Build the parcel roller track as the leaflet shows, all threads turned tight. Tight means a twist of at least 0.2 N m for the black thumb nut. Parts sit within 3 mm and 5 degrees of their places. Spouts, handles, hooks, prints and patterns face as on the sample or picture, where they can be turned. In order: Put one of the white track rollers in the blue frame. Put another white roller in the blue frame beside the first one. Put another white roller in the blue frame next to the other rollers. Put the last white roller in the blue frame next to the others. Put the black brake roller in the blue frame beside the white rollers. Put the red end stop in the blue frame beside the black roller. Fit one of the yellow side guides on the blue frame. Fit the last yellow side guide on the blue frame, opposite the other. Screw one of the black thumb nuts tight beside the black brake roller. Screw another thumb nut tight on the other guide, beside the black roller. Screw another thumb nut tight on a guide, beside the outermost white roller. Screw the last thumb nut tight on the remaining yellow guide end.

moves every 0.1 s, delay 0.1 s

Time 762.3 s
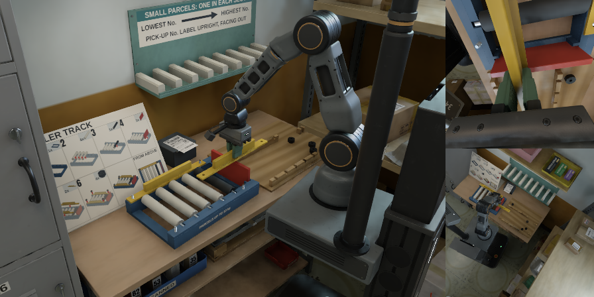C531 R510680540500600501427499569012e559569508

R479500447499501500500
R479500448
R480501453
R482504458
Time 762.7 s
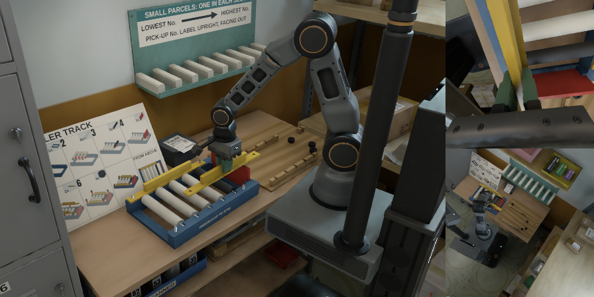C531 R501680519500600501428499569012e557568501

R485508464
R487512469
R490518476
R492522484
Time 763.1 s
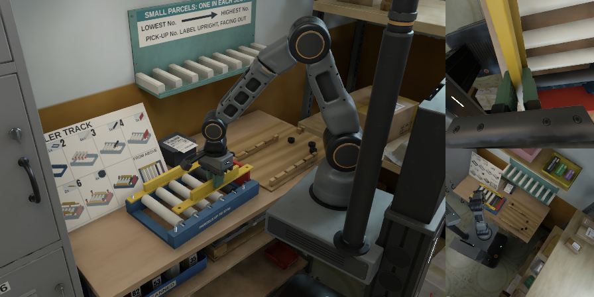C531 R494683503500600501428499569012e551570496

R496520492
R499514497
R500507500
hold
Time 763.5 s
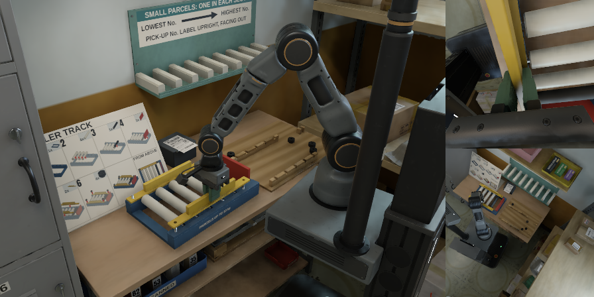C531 R492691499500600500428500569012e544574495

hold
hold
R500501499
R499504499
R500505500
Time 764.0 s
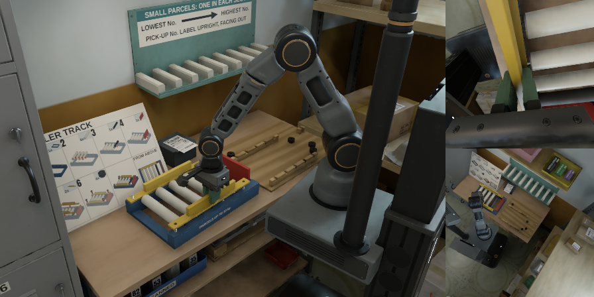C531 R492692499500600500428500569012e544574495

R500505500
R500507500
R500509500
R500509500
